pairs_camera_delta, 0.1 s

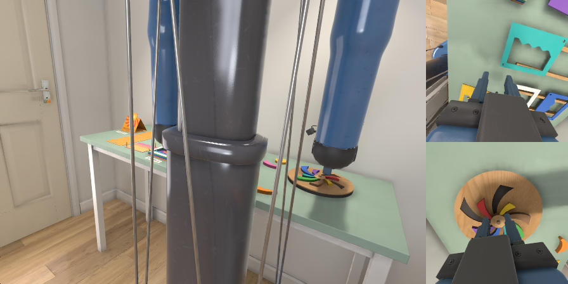R 438 104 873, -6 96 28, -49 22 -85, 34. L -21 35 988, -6 96 28, 47 -22 86, 37. Base. Camera 379, 6 -96 -28

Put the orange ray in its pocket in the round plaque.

R: position x=-54 y=+3 z=-21 rotation rx=-0.1 ry=+1.0 rz=+0.3 | L: position x=+0 y=+0 z=+0 | base forward=+0 left=+0 turn_left=+0.0
